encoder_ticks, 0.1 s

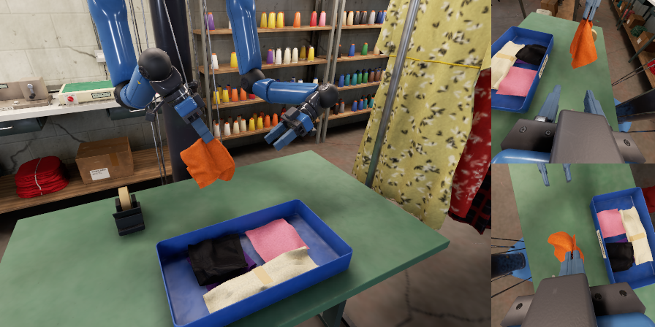R joints -12 1 121 26 -104 -65, 436 -42 246, 14 47 -87, 99 -7 12, 3. L joints 21 5 92 57 -111 -95, 445 168 192, 0 -84 -55, -100 0 0, 47. Torso joints 806. Base. Camera 1112 -232 548, -79 36 -49, 42 91 -1
1909,2055,3420,2344,859,1305,3,2285,2108,3093,2697,784,962,47,806,0,0,2048

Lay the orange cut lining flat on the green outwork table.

1909,2055,3420,2344,859,1304,4,2274,2105,3056,2720,811,943,47,806,0,0,2048
